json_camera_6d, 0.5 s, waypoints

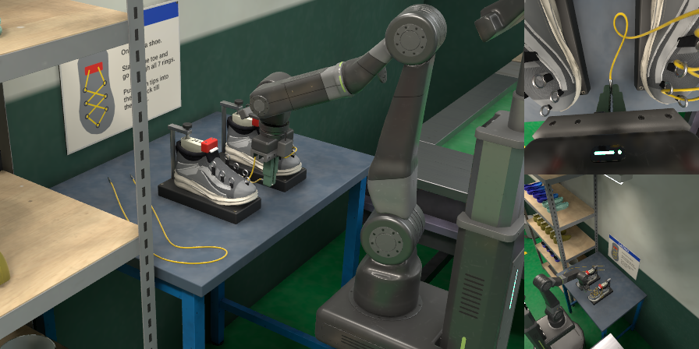R 17 12 1829, -7 89 46, 57 -34 75, 4. Base. Camera 859, 3 -90 -44
{"arm": {"position": [0.017, 0.012, 1.829], "rotation": [-0.818, -0.314, 0.482, 0.571, -0.342, 0.746], "gripper": 0.004}, "base": [0.000, 0.000, 0.000]}

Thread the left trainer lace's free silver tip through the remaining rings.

{"arm": {"position": [0.068, 0.064, 1.814], "rotation": [-0.819, -0.273, 0.504, 0.573, -0.342, 0.745], "gripper": 0.000}, "base": [0.000, 0.000, 0.000]}
